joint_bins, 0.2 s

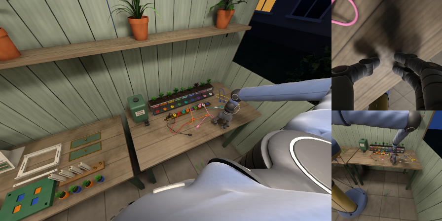R joints 85 85 -124 99 -51 -7 -121, 465 -732 863, -1 -1 -100, -73 -68 1, 27, tips 0 -26 175, 15 24 177, -15 24 177. Torso joints 920. Base. Camera 126 -43 1734, 61 -26 -75, -40 -92 -1

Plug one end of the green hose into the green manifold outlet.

131 131 131 131 122 127 128 60 128 125 129 128 131 129 128 131 129 128 128 128 128
